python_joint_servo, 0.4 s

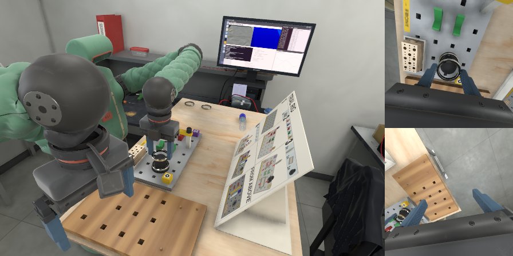R joints -8 116 25 88 116 -105 27, 628 -686 1276, 0 0 -100, -31 -95 0, 110. L joints 120 -7 -92 81 -61 88 -5, 598 -370 1157, 0 0 -100, 100 -5 0, 57. Torso joints 554. Base. Camera 817 -861 1581, -20 83 -52, 96 27 6
right.servo_j([-0.147, 2.026, 0.442, 1.539, 2.018, -1.831, 0.476])
right.gripper.move(0.110)
left.servo_j([2.087, -0.128, -1.611, 1.415, -1.057, 1.544, -0.094])
left.gripper.move(0.057)
torso.move(0.554)
base.move(0.000, 0.000, 0.000)

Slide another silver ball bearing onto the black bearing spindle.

left.servo_j([2.075, -0.126, -1.619, 1.429, -1.068, 1.532, -0.096])
left.gripper.move(0.046)
